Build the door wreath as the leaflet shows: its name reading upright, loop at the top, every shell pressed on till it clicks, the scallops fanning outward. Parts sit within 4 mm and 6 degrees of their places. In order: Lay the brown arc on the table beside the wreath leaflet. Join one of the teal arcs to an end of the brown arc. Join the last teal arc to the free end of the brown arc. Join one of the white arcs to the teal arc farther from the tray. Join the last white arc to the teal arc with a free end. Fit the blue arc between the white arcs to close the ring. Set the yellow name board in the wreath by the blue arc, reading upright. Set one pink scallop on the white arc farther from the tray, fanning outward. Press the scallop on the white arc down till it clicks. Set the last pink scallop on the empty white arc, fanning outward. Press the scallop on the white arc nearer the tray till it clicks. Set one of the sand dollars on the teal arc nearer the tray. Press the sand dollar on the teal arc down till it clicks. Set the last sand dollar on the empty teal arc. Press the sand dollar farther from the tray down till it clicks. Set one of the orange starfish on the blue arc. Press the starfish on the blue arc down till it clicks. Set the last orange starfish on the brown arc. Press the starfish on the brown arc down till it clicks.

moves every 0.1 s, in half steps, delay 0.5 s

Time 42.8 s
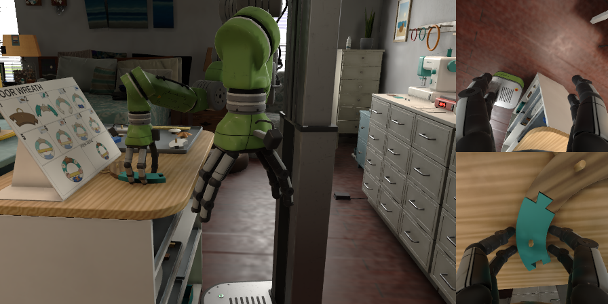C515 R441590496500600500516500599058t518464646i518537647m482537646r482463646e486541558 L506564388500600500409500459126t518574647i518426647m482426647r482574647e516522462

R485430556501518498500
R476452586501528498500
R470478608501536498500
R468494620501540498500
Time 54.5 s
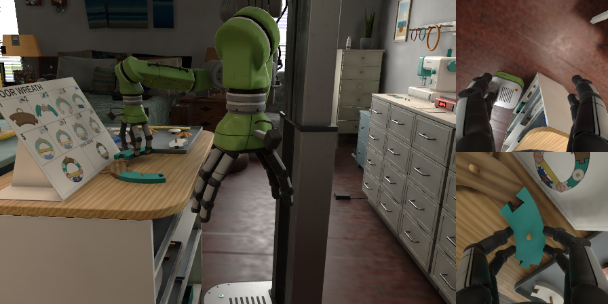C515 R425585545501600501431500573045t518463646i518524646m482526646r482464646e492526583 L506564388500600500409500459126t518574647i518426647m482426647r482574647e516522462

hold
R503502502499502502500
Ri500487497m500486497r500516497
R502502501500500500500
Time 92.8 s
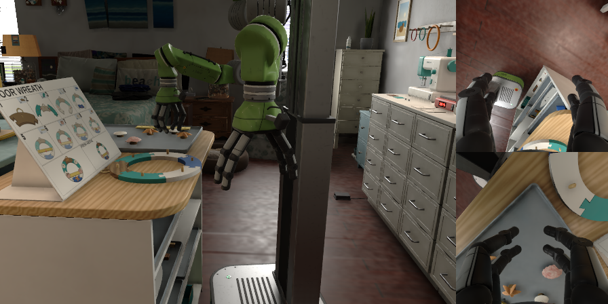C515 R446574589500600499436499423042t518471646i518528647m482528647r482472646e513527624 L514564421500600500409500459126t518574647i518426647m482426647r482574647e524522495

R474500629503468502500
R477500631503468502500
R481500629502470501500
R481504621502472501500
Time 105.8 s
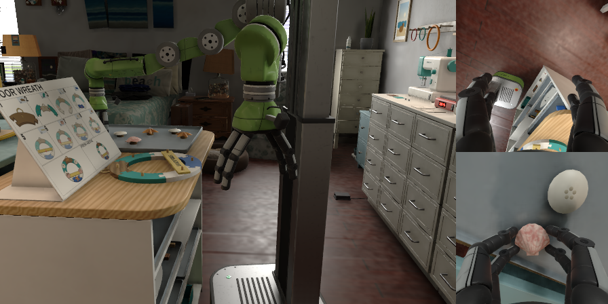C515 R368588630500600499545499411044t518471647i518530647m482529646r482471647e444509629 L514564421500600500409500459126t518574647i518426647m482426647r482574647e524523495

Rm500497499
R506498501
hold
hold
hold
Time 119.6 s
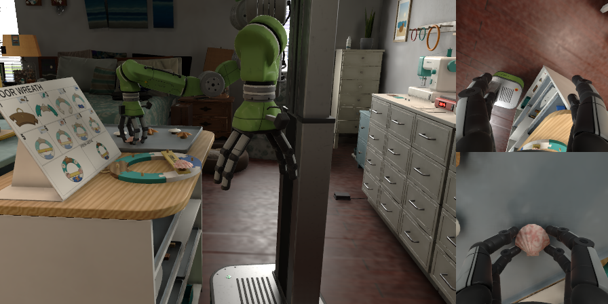C515 R411589598500600499576500434043t519471647i518530647m482529647r482473647e484537618 L514564421500600500409500459126t518574647i518426647m482426647r482574647e524522495

R556460422500478500500
R567482407499472497500
R573496402499470497500
R573498402498470499500
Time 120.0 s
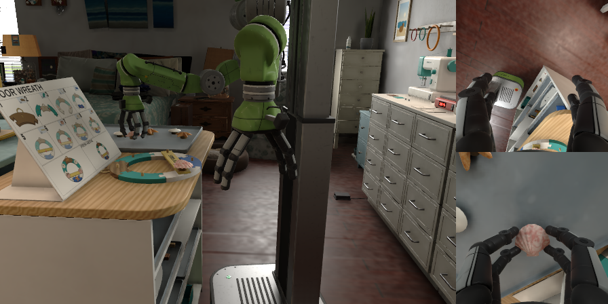C515 R413580595500600499578500437042t518471647i518530647m482528646r482472646e485534617 L514564421500600500409500459126t518574647i518426647m482426647r482574647e524522495

R574500400498470499500
R573500402498470499500
R569502408498472499500
R561506418498474499500
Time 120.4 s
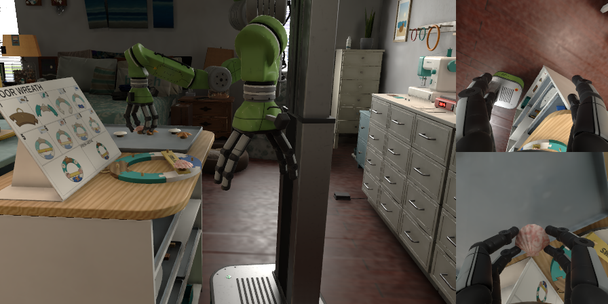C515 R426574576500600500588500453042t518471647i518530647m482528646r482472647e492532612 L514564421500600500409500459126t518574647i518426647m482426647r482574647e524522495

R547516437498480499500
R532522458498488499500
R516514481498494499500
R507504497
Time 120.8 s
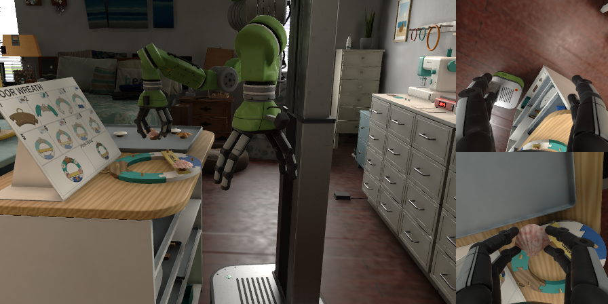C515 R442575555500600500596500473042t518471647i518530647m482528646r482472647e497531606 L514564421500600500409500459126t518574647i518426647m482426647r482574647e523522495

hold
hold
hold
hold
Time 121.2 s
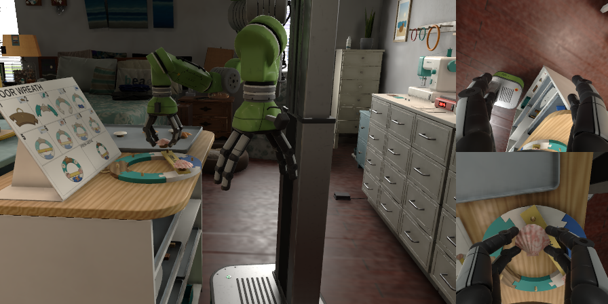C515 R449578545500600500599500483042t518471647i518530647m482528646r482472647e498532602 L514564421500600500409500459126t518574647i518426647m482426647r482574647e523522495

hold
hold
hold
R503502518
R507504535
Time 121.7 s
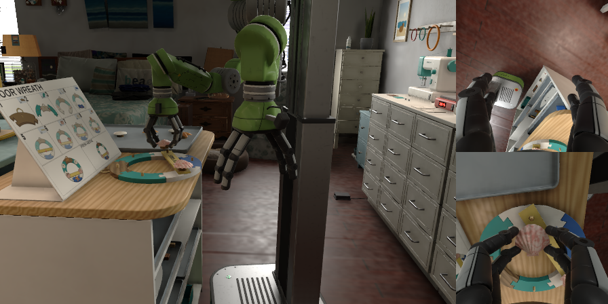C515 R449579545500600500599500483042t518471647i518530647m482528646r482472647e498533602 L514564421500600500409500459126t518574647i518426647m482426647r482574647e523522495

R510504538
R508504533
R504508524
R502510513
R501512505
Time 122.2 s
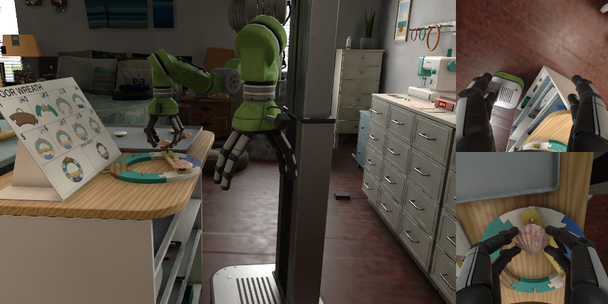C515 R449579548500600499599500483042t518471647i518530647m482528646r482472647e499533605 L514564421500600500409500459126t518574647i518426647m482426647r482574647e523522495

R502514501
R502514501
R503514502
R502508504
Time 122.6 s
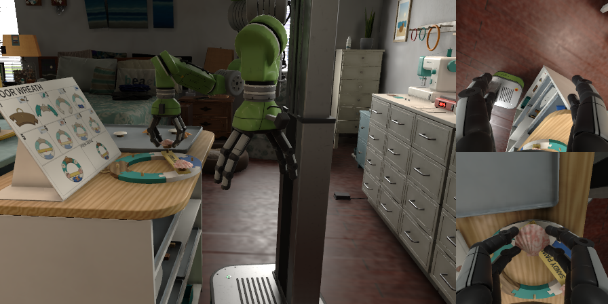C515 R450581553500600499599500483042t518471647i518530647m482528646r482472647e502535608 L514564421500600500409500459126t518574647i518426647m482426647r482574647e523522495

hold
hold
R502500501
hold
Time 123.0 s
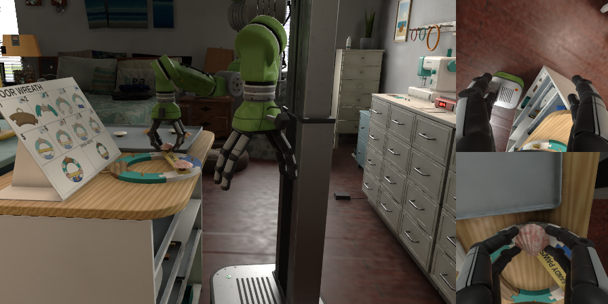C515 R450584553501600500599499483042t518471647i518530647m482528646r482472647e502536609 L514564421500600500409500459126t518574647i518426647m482426647r482574647e523522495

hold
Rt500501500i500498500m500499500r500501500
Rt500501500i500499500m500500501r500501500
Rt500499500i500501500m500501500r500499500
Rt500498500i500502500m500502500r500498500
Rt500497500i500503500m500503500r500497500
hold
Ri500501500m500502500r500497500
hold
R501492503
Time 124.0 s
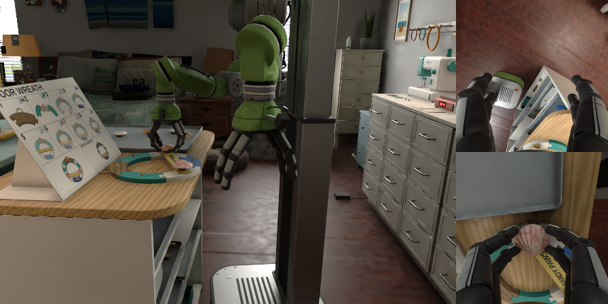C515 R450584553500600500599500483045t518470647i518531647m482529647r482472647e502536609 L514564421500600500409500459126t518574647i518426647m482426647r482574647e523522495

R501482503
R501474498t500506500i500494500m500494500r500506500
R502472492t500511500i500489500m500488500r500512500
R502476492t500512500i500488500m500488500r500512500
R501486498t500511500i500488500m500489500r500512500
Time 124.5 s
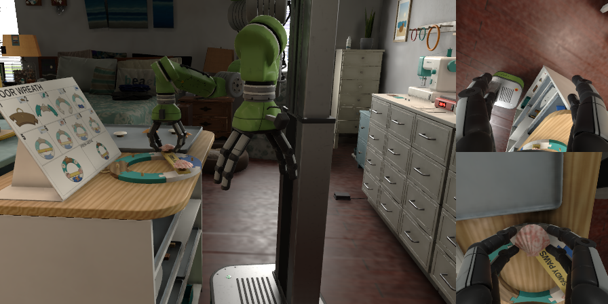C515 R450584553500600499599500483049t518468647i518532647m482532647r482468647e502536609 L514564421500600500409500459126t518574647i518426647m482426647r482574647e523522495

Rt500508498i500488497m500489497r500511497
R501502503t500502500i500498500m500498500r500502500
Rt500503499i500495499m500495499r500505499
Rt500511496i500485494m500484494r500516494
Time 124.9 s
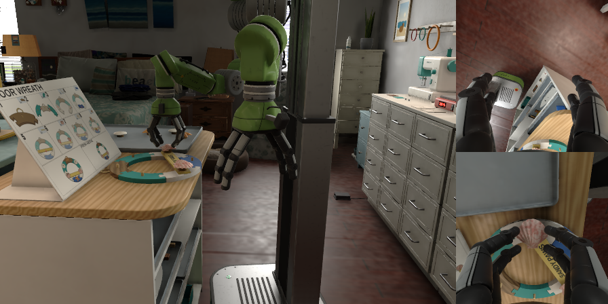C515 R450579552500600499599500483031t518477647i518524647m482523647r482477647e501534607 L514564421500600500409500459126t518574647i518426647m482426647r482574647e523522495

Rt500500501i500500501m500500501r500500501
R502500501
Rm500509503
R502504501i500504501
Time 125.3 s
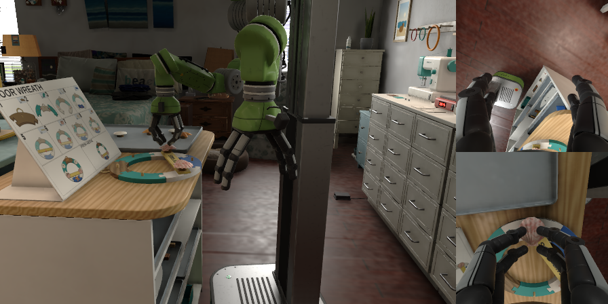C515 R450579552500600500599500483017t518484646i518516646m482516646r482484646e501534607 L514564421500600500409500459126t518574647i518426647m482426647r482574647e523522495

R502510501r500498500
R502514504
R501514503
R502518504
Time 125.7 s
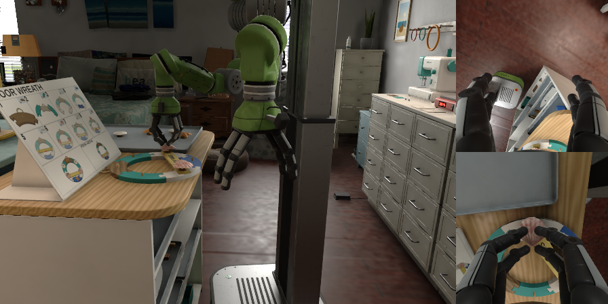C515 R450579552500600500599500483014t518485647i518515647m482514646r482486647e501534607 L514564421500600500409500459126t518574647i518426647m482426647r482574647e523522495

R502524504i500500501
R502524504
hold
hold
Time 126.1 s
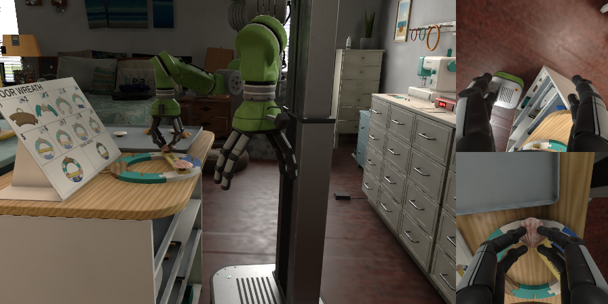C515 R450580552500600499599500483016t518484647i518516646m482516646r482484647e501534607 L514564421500600500409500459126t518574647i518426647m482426647r482574647e523522495

R501486503t500499500i500500502m500501500r500499500
R499456506
R483454520
R470480543t500498500i500502500m500502500r500498500
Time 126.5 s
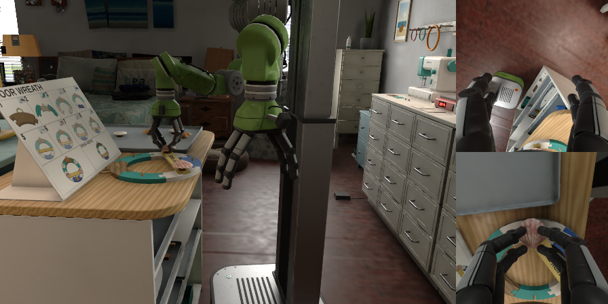C515 R450581552500600500599500483017t518484647i518517645m482516646r482484647e501535607 L515564421500600500409500459126t518574647i518426647m482426647r482574647e523522495

R453496567t500492500i500508499m500508500r500492500
R437498586t500487500i500513499m500513500r500487500
R430498593t500484500i500517499m500516500r500484500
R427498594
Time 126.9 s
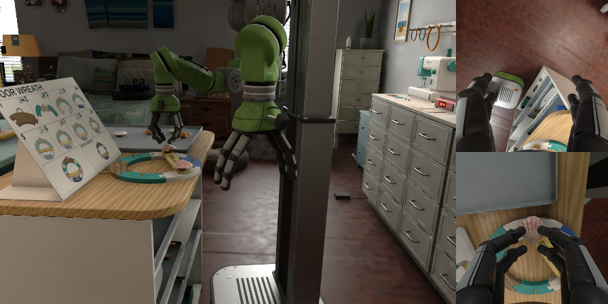C515 R448575553500600500599500483018t518483647i518517647m482517646r482483647e500532607 L514564421500600500409500459126t518574647i518426647m482426647r482574647e523522495

R427498594
R429500595i500503500m500503500r500497500e462508517 Le500498500
R429500595
R429498595
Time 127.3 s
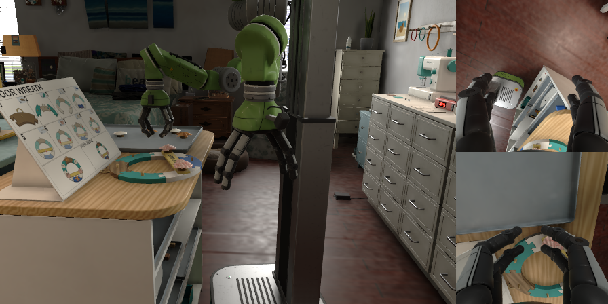C515 R436574570501600499599499483041t518471647i518527647m482528647r482472647e497532612 L514564421500600500409500459126t518574647i518426647m482426647r482574647e523522495

R429496595
R429498595
R429498595
R430500593
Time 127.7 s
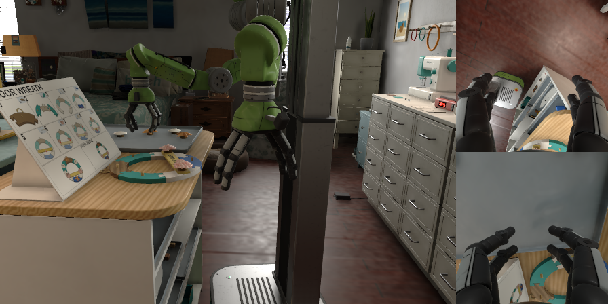C515 R420575589501600499599499483054t518465647i518535646m482534646r482466647e489533616 L514564421500600500409500459126t518574647i518426647m482426647r482574647e524522495

R435504585
R443508576
R460518555
R475524534
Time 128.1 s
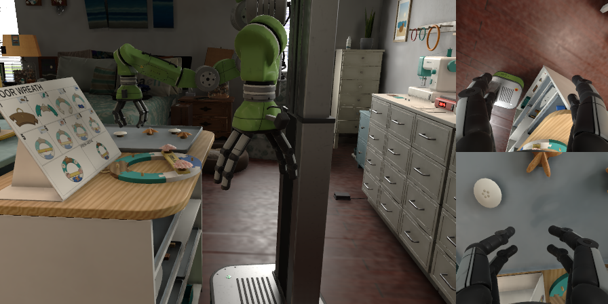C515 R404575609501600499599498483055t518465647i518535646m482535647r482466647e477531621 L514564421500600500409500459126t518574647i518426647m482426647r482574647e524522495

R488516516
hold
R502500501
hold
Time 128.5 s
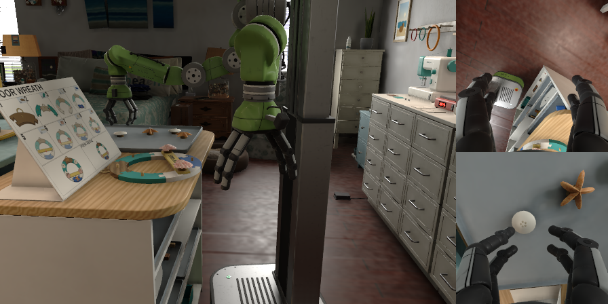C515 R392577625502600499599498483055t518465647i518535646m482535647r482466647e467529626 L514564421500600500409500459126t518574647i518426647m482426647r482574647e524522495

hold
hold
R503518499
R503536499
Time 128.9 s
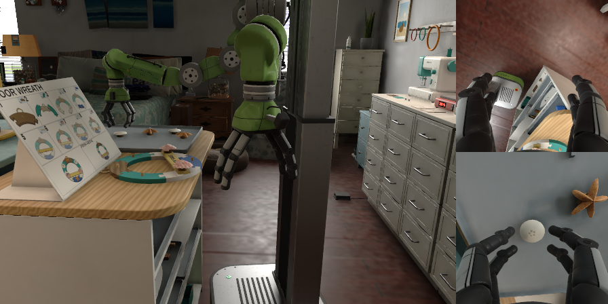C515 R390579627501600499599499483055t518465647i518535646m482535647r482466647e466529627 L514564421500600500409500459126t518574647i518426647m482426647r482574647e524522495

R504538500
R502532501t500503500i500497500m500497500r500503500
R502520501t500505500i500495500m500495500r500505500
R502506501t500505500r500505500
R503502502t500505500i500495500m500495500r500505500
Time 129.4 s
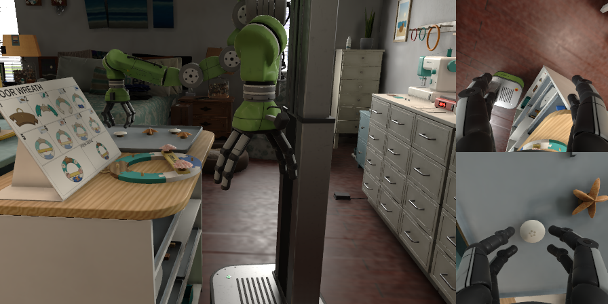C515 R390582627501600499599499483055t518465647i518535646m482535647r482466647e466531627 L514564421500600500409500459126t518574647i518426647m482426647r482574647e524522495

Rt500505500i500495500m500495500r500505500
Rt500506500i500495500m500495500r500505500
R501500503t500500499i500501500m500495500r500505500
Rt500502499i500498499m500498499r500503499
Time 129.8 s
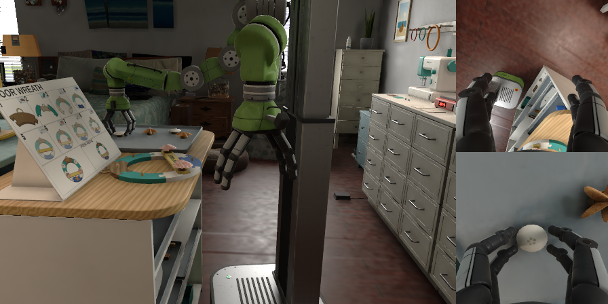C515 R390588627501600499599499483049t518468647i518532646m482532647r482468647e466532627 L514564421500600500409500459126t518574647i518426647m482426647r482574647e524522495

Rr500502499
R502494501i500496499m500498499r500501499
R505470496i500497500
R510446487
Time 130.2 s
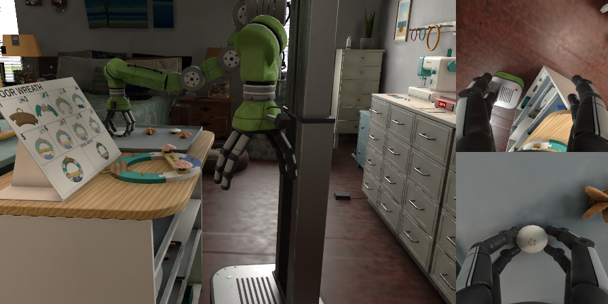C515 R390588627500600499599500483042t518472647i518529647m482528647r482472647e467532627 L514564421500600500409500459126t518574647i518426647m482426647r482574647e524522495

R522436460500506500500r500502500
R537442431500510500500
R548462405501514498500
R555486388499516497500e532504458 Le500498500
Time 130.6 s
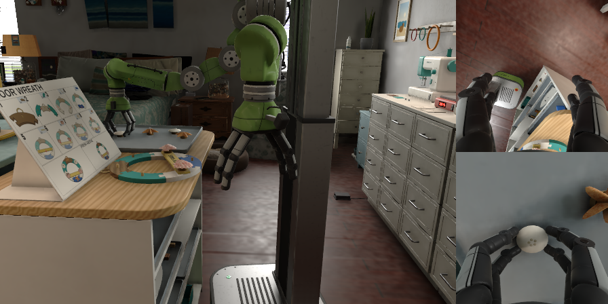C515 R390588627501600500599499483042t518472646i518530646m482528646r482473647e467532627 L514564421500600500409500459126t518574647i518426647m482426647r482574647e524522495

R557498382499516497500
R557500382498516499500
R555500381498518499500
R553500380498518499500
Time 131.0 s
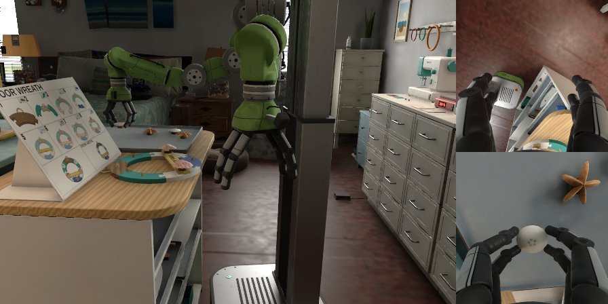C515 R395575616499600500598501478042t518472646i518529647m482528646r482473647e472530621 L514564421500600500409500459126t518574647i518426647m482426647r482574647e524522495

R549500380498516499500
R543500377497516498500
R533498375498518499500
R524500374498518499500
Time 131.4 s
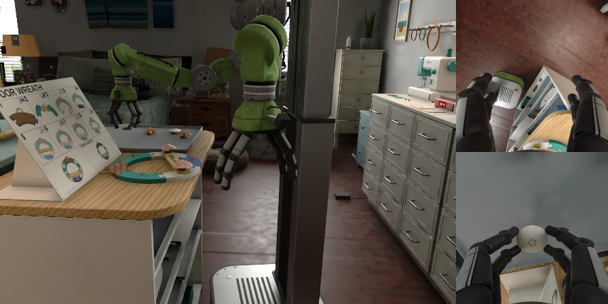C515 R407575591499600500594501467042t518472646i518529647m482528646r482473647e479530613 L514564421500600500409500459126t518574647i518426647m482426647r482574647e524522495

R511504381498516499500
R502508392497514501500
R499518420497510501500
R499526451
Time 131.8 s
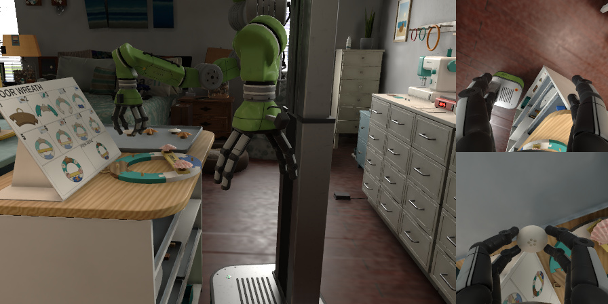C515 R417575564500600500589500455042t518472646i518529647m482528646r482473647e481527602 L514564421500600500409500459126t518574647i518426647m482426647r482574647e524522495

R501520479497502501500
hold
hold
hold
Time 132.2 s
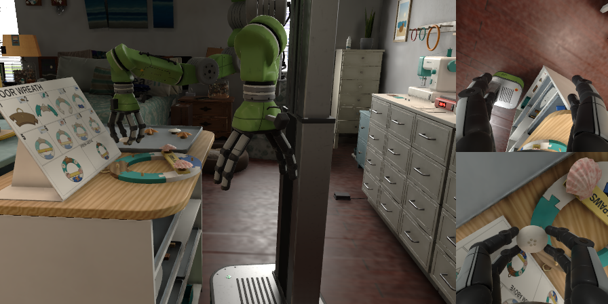C515 R419576540500600500583500445042t518472646i518529647m482528646r482473647e476521589 L514564421500600500409500459126t518574647i518426647m482426647r482574647e524522495

hold
hold
hold
hold
